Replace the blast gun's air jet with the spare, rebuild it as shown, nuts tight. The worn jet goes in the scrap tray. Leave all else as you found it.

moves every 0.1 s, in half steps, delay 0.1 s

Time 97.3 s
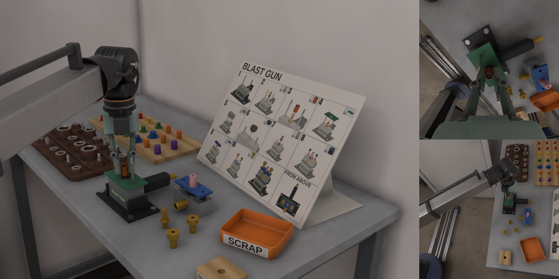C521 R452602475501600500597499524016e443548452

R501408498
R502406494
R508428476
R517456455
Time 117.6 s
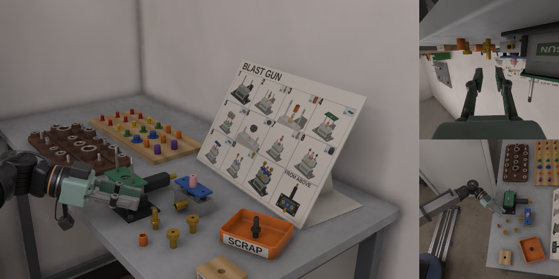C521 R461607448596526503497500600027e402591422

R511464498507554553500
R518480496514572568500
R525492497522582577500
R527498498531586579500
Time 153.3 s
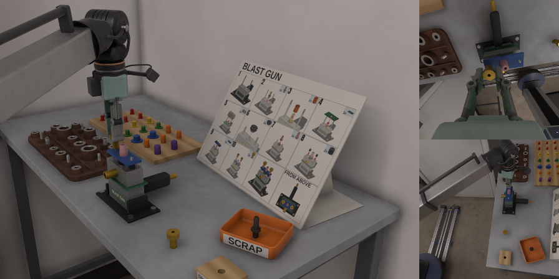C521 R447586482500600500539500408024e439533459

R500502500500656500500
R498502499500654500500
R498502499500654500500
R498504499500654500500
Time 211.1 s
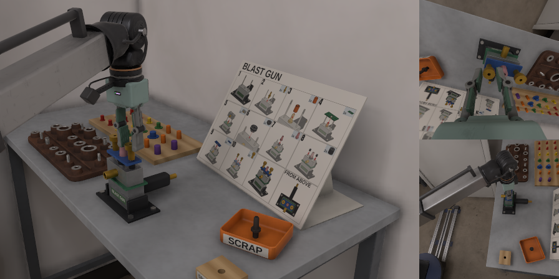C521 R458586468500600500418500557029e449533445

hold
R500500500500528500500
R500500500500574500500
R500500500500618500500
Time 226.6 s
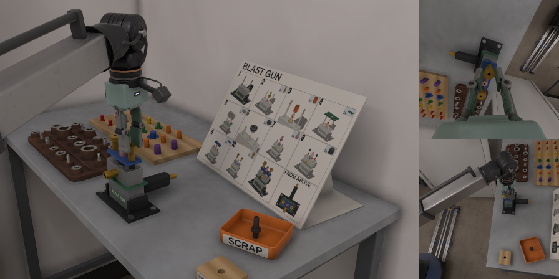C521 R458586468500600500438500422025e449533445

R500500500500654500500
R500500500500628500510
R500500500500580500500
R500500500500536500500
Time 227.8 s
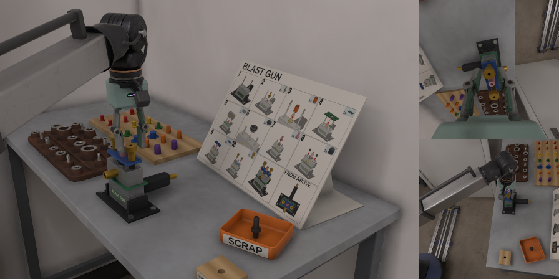C521 R458586468500600500420500440035e449533445

R500500500500346500500
R500500500500346500500
R500500500500346500500
R500500500500344500500
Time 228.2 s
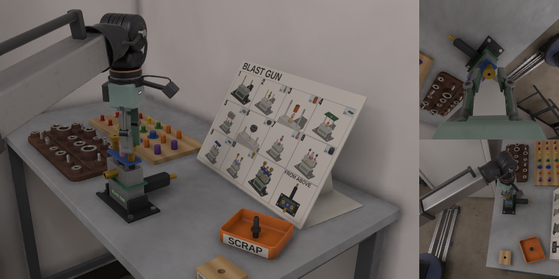C521 R458586468500600500496500400035e449533445

R500500500500344500500
R500500500500346500500
R500500500500346500500
R500500500500346500500
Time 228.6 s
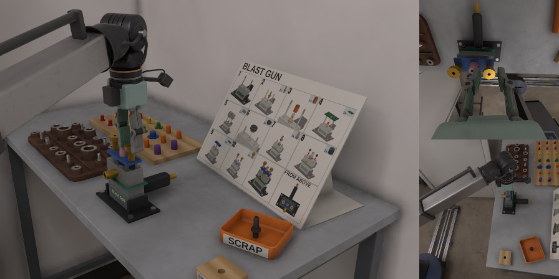C521 R458586468500600500575500434035e449533445

R500500500500346500500
R500500500500346500500
R500500500500346500500
R500500500501346498500
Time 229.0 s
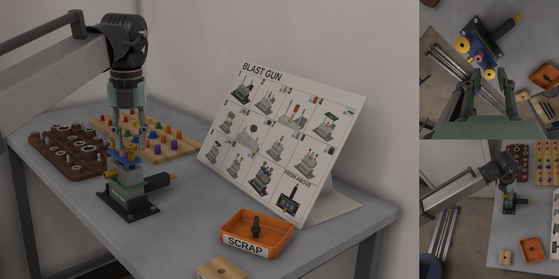C521 R458586468500600500599500517035e449533445

R500500500501346498500
R500500500501346498500
R500500500498344499500
R500500500498344499500
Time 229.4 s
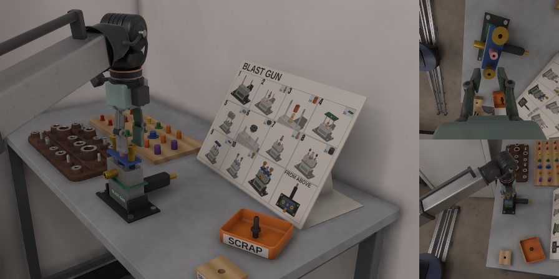C521 R458586468500600500549500587035e449533445

R500500500500346500500
R500500500500346500500
R500500500500346500500
R500500500500372500500
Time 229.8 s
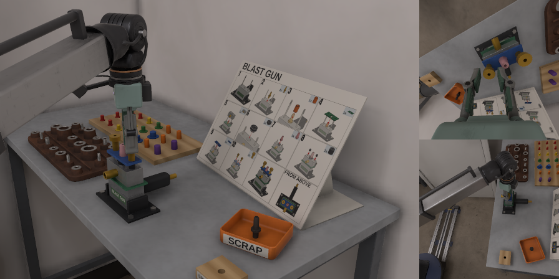C521 R458586468500600500473500596035e449533445

R500500500500420500500
R500500500500464500500
hold
hold
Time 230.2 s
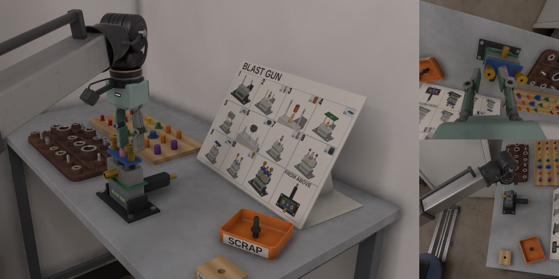C521 R458586468500600500418500558035e449533445

hold
R500500500500500500465
hold
hold
hold
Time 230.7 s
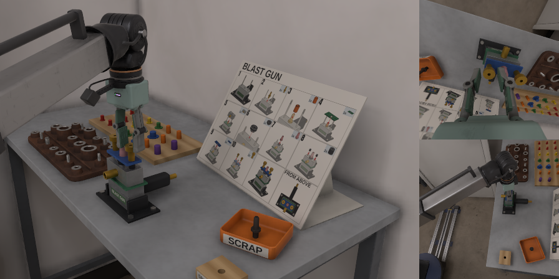C521 R458586468500600500418500557030e449533445

hold
hold
R500500500500508500500
R500500500500550500500
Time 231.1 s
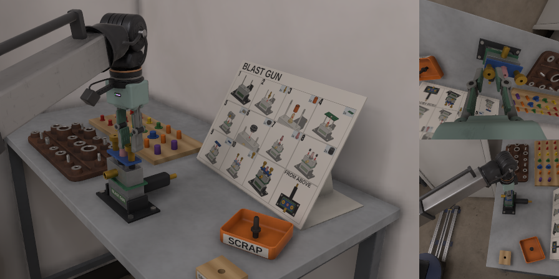C521 R458586468500600500418500557024e449533445

R500500500500596500500
R500500500500632500500
R500500500500646500500
R500500500500650500500
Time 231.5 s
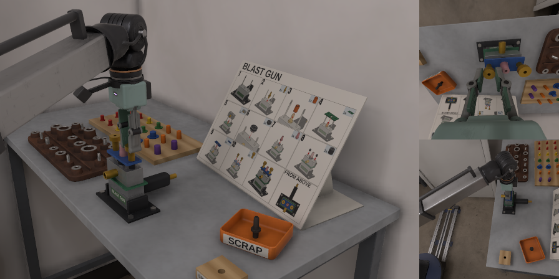C521 R458586468500600500449500586024e449533445

R500500500500652500500
R500500500500652500500
R500500500500652500500
R500500500500650500500
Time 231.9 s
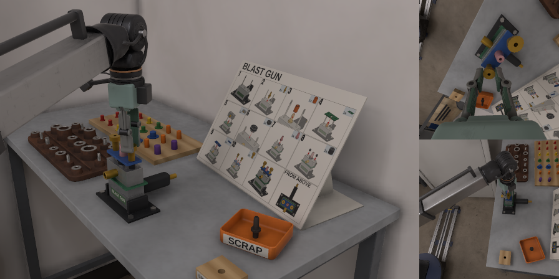C521 R458586468500600500532500595024e449533445

R500500500500650500500
R500500500500650500500
R500500500500652500500
R500500500500652500500
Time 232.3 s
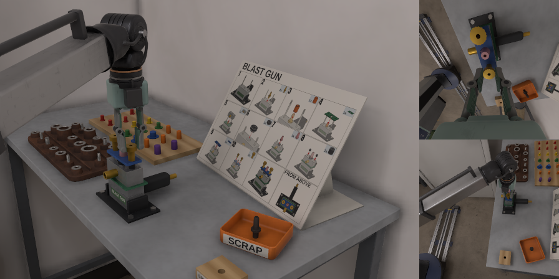C521 R458586468500600500593500536024e449533445

R500500500500652500500
R500500500500652500500
R500500500500652500500
R500500500500652500500
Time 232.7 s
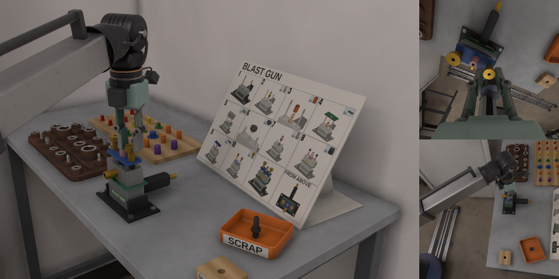C521 R458586468500600500588500452024e449533445

R500500500500650500500
R500500500500640500500
R500500500500630500500
R500500500500612500500
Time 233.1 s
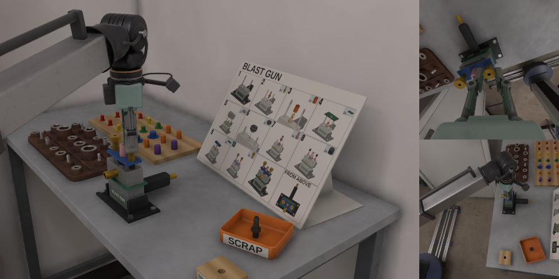C521 R458586468500600500521500402024e449534445

R500500500500594500500
R500500500500574500500
R500500500500556500500
R500500500500536500500
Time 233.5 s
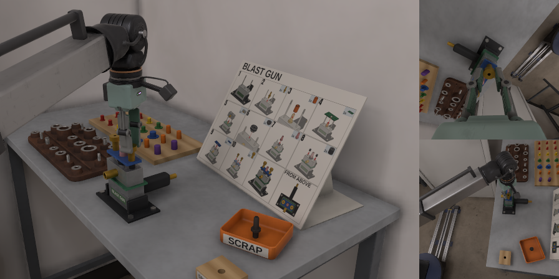C521 R458586468500600500464500407024e449534445

hold
hold
hold
hold
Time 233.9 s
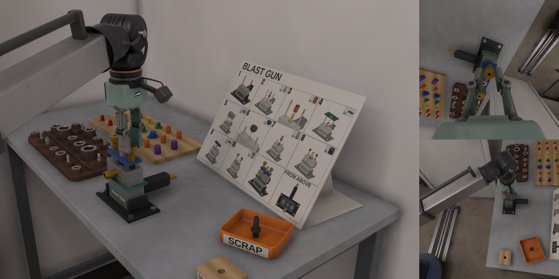C521 R458586468500600500451500413024e449534445

R500500500500502500514
hold
hold
hold
hold
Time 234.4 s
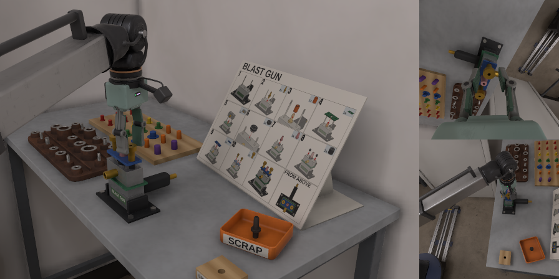C521 R458586468500600500450500413039e449534445

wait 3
R500484500
R498464499500500500540
R490436493500500500540
R476418482500500500540
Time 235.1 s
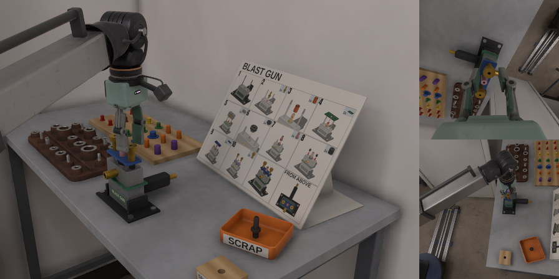C521 R458584468500600500450500413039e449532445

R452422461500500500540
R431436445500500500528
R430458444
R445474456
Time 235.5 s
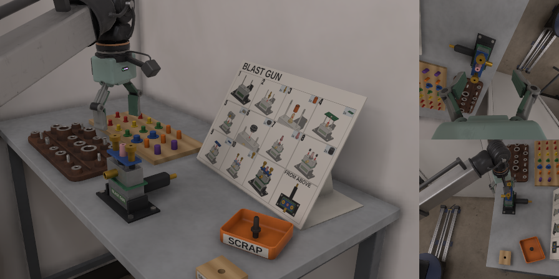C521 R451572463500600500450500413096e443521440

R469488474
hold
hold
hold
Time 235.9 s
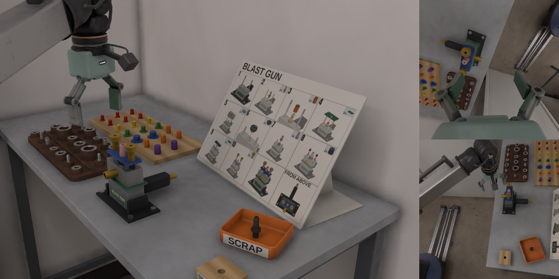C521 R444569457500600500450500413096e436518434

hold
hold
hold
hold
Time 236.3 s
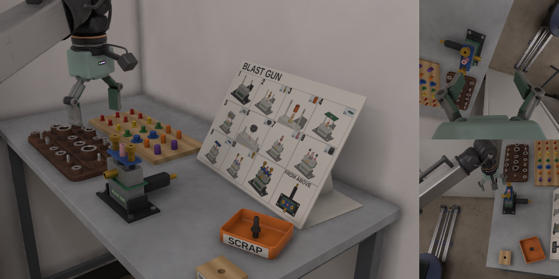C521 R444569457500600500450500413096e436518434

hold
hold
hold
hold
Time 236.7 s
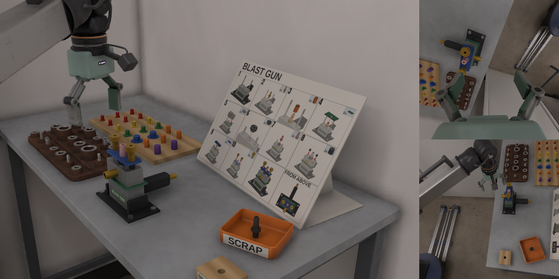C521 R444569457500600500450500413096e436518434

done
